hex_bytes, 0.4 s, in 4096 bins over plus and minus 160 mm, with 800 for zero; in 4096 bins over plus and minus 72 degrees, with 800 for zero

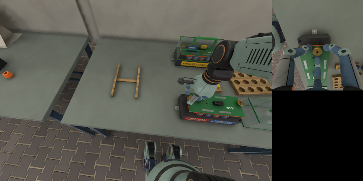R 261 454 229, 1 100 0, 63 -1 78, 37, tips 0 -26 146, 23 13 146, -23 13 146. Base. Camera 1417, 0 86 51, 100 0 0

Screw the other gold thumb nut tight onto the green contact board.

8008008007FE80229BBD5800800800800800800800800800800800800
